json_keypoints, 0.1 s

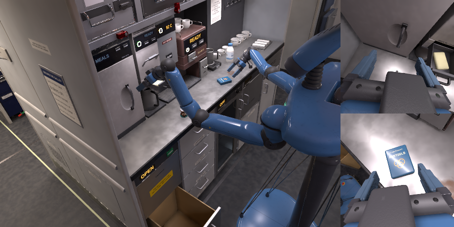R 707 -512 1026, 44 56 -70, 79 -62 0, 94. L 772 330 1333, 76 13 -64, 16 -99 0, 94. Camera -172 1091 2016, 57 -56 -60, -75 -65 -10
{"right": {"points": [654.4, -579.0, 1110.9, 661.9, -476.6, 1026.6, 751.7, -546.9, 1026.3]}, "left": {"points": [680.8, 315.4, 1409.5, 780.9, 274.2, 1332.5, 762.5, 386.6, 1332.7]}}

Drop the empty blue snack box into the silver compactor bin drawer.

{"right": {"points": [657.3, -577.5, 1105.7, 666.3, -474.7, 1021.9, 755.4, -545.8, 1021.8]}, "left": {"points": [681.4, 315.3, 1408.8, 781.4, 274.1, 1331.7, 763.0, 386.6, 1332.0]}}
